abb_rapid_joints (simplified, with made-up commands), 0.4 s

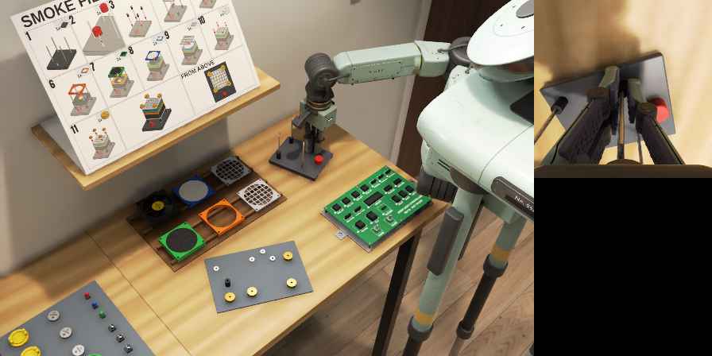R joints 61 98 -85 125 -81 90 -31, 618 12 36, 0 -1 -100, -100 -8 0, 7. Torso joints 609. Base. Camera -254 884 1164, 54 -44 -71, -62 -78 1
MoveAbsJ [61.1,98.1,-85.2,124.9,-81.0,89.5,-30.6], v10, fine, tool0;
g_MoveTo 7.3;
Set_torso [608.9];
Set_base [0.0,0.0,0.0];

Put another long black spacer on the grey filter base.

MoveAbsJ [61.1,98.1,-85.2,124.9,-80.9,89.6,-30.6], v10, fine, tool0;
g_MoveTo 23.5;
Set_base [-0.1,0.0,0.0];
